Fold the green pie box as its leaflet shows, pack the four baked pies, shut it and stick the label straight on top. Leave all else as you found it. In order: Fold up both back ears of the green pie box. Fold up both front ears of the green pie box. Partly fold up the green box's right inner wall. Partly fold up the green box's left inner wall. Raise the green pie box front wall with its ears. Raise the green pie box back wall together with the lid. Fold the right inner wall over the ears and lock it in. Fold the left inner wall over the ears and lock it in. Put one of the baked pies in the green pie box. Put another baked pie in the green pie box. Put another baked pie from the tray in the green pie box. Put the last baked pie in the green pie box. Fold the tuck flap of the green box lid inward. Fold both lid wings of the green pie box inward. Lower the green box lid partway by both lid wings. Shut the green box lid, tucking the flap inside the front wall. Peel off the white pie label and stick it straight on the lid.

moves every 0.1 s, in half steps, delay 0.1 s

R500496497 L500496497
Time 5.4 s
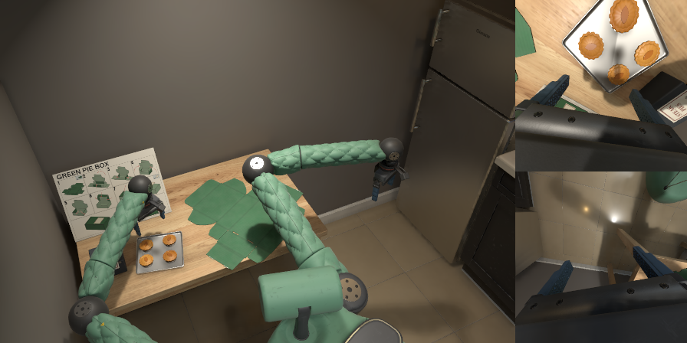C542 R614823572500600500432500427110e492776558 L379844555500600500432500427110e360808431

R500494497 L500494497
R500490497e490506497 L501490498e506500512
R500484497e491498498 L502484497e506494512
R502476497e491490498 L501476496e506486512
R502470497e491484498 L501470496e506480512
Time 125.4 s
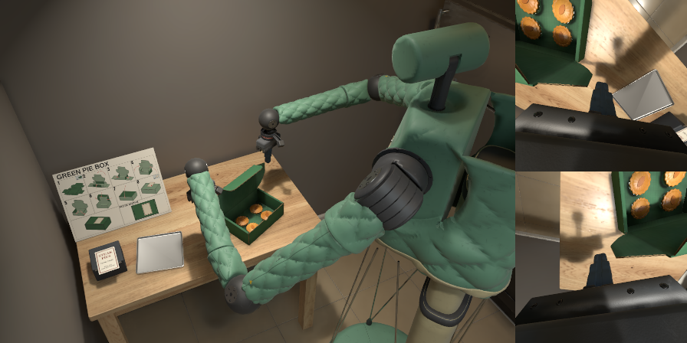C542 R500825628495600494434493426000e625756663 L437825558505600505434507426000e479797439

R496498495 L498498496
hold
hold
R502496497
hold
R499496494 L504498501
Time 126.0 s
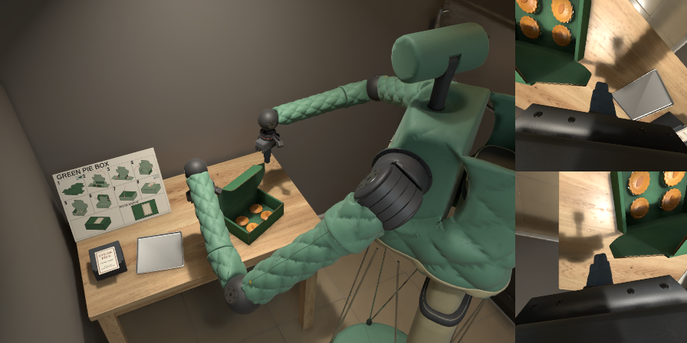C542 R500825628495600494434493426000e624756663 L437826558505600505434507426000e479797439

R493496490502502501500 L508498509502502501500
R491496486 L513496512
R492496484 L514496508
R499496482 L517496500
R508496479499500502500 L519498492501500498500
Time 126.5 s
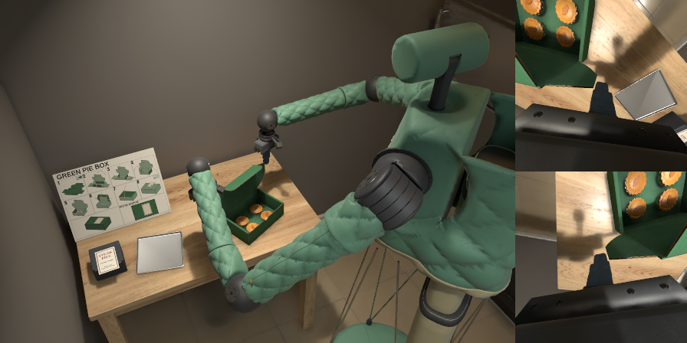C542 R498825625495600495433493426000e622757662 L439826560505600506433507426000e480797440

R518498473496500505500e503502500 L524498485504500495500
R520498467492500507500 L533498482508500493500
R520498460491500508500 L542498484509500492500
R517498450490500507500 L550500487510500490500e518516483
R510500443488498509500 L555500496512500491500
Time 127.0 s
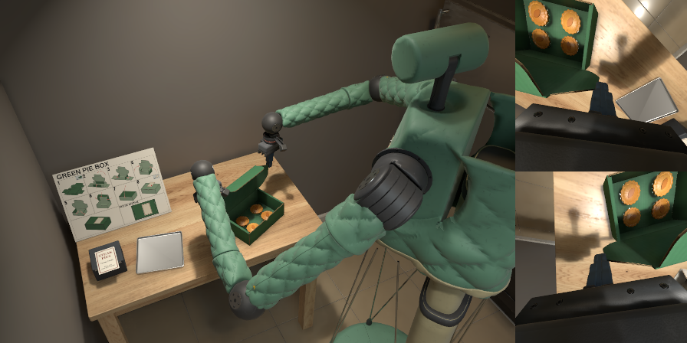C542 R502825619491599491433487427000e628758663 L446826556509599510433513427000e484801434

R502500441487498510500 L555500504513500490500
R493502442489500512500 L555502514513500490500
R484502445490500510500 L550502520511500488500
R478500453488500509500 L541502526510500490500
R475498464490500507500 L530500527509500492500
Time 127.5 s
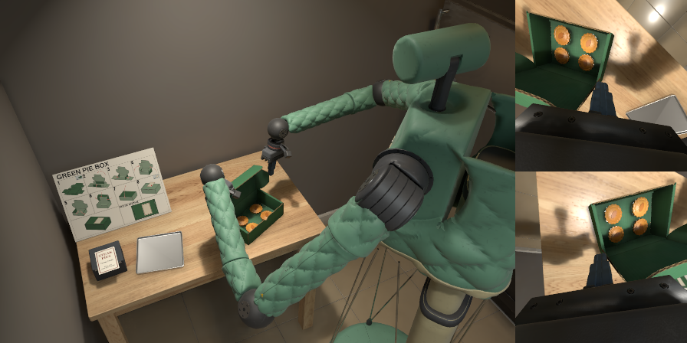C542 R501826605482597481435474428000e628763660 L460826559517597519435526428000e491806433

R495498494498500503500 L504498505504500498500
R526496532509500494500 L471496468492500507500
R533492562508506493500e522472517 L441492456492494507500
R512490574498514503500 L426490475505486496500
R475492556490516510500 L439492514512484491500
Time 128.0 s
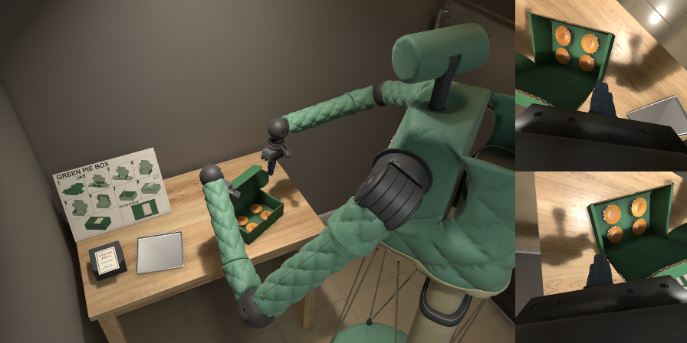C542 R503825611482597482433475430000e633760662 L454826556516597519437525426000e488804431

R444496525 L466496552
R434498495 L495498564
R451498478 L510498547
R473496472 L520498527
R485494474 L522494517
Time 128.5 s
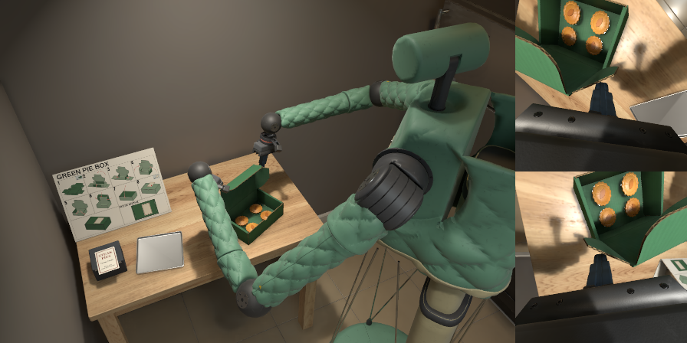C542 R491826615478595479430469435000e625763660 L448826568518595524442530424000e488804442

R491494476 L522494511
R496496482 L516496505
R507502480 L521502496
R522508471 L529508482
R532512464 L537514470
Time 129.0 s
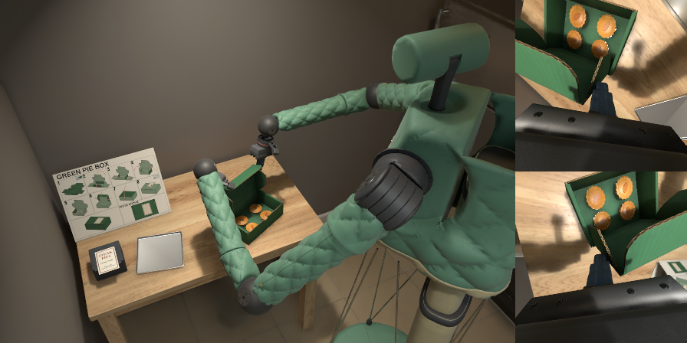C542 R490826610478595479430470435000e624764659 L453826569518595524442530424000e490806441

R537518460e512510497 L542520464
R532518467 L534518471
L519510484501500498500
hold
R498500496
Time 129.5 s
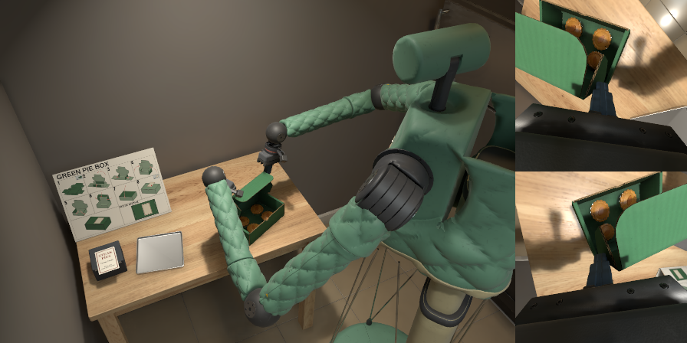C542 R497829604477595480430470435000e628765659 L460829563518595525442530424000e494809435

hold
R507508488 L512508491
R522520474 L527520478
R535534464 L538534469
R535540464 L537540470
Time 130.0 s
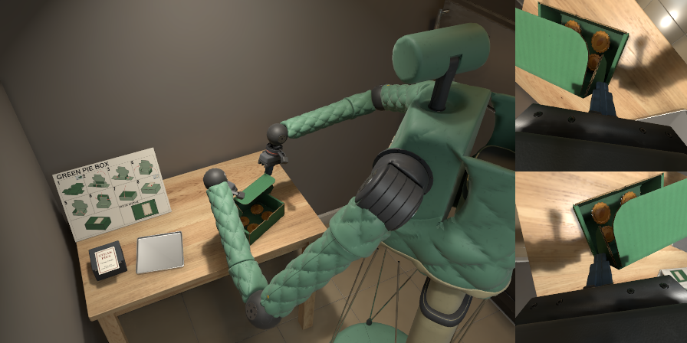C542 R500832602478595479430470435000e630767658 L463832560518595524442530424000e496811430

R530542470 L534542475
R522542477 L526544479
R514532485 L516534485
R507516490 L509518492
hold
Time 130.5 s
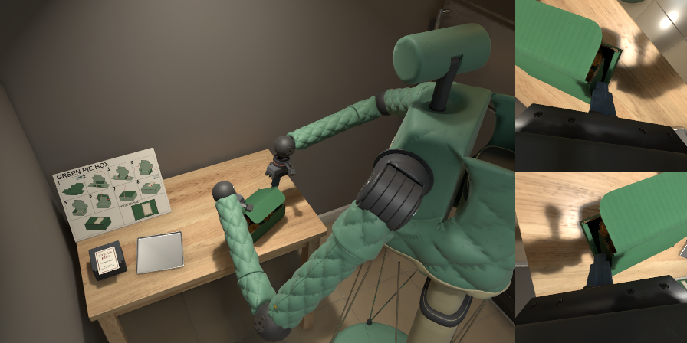C542 R506842596477595479430469435000e633771656 L469842555518595525442530424000e501813425

hold
R498492499 L500492500
R490464507 L488464509
R482438517e480474513 L479438514
R495454516 L482454501
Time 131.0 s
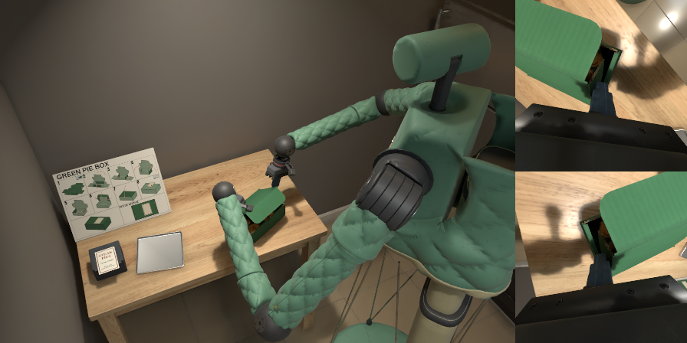C542 R504838598477595479430469435000e632768657 L467838557518595524442531424000e499812427

R512480514 L488482483
R530494520 L481494466
R532478534 L460486457502502501540
R524440531 L425488454502518507540
R509410512500496500500 L396498452502534514540
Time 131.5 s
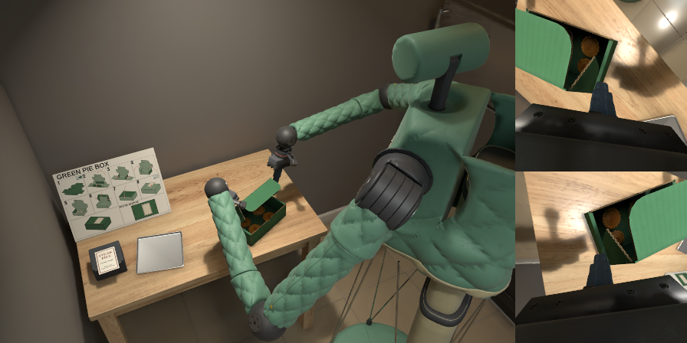C542 R509831605477595479430469435000e639762661 L460833551518595525441531426008e494807422

R487418488500478500500 L382500451502546517536
R471446468498456499500 L382500451501550518500
R467472460498446499500e428494499 L388500453502554521500
R469480464497444500540 L392498454503556522500
R474484468497444500540 L402498457503558522500
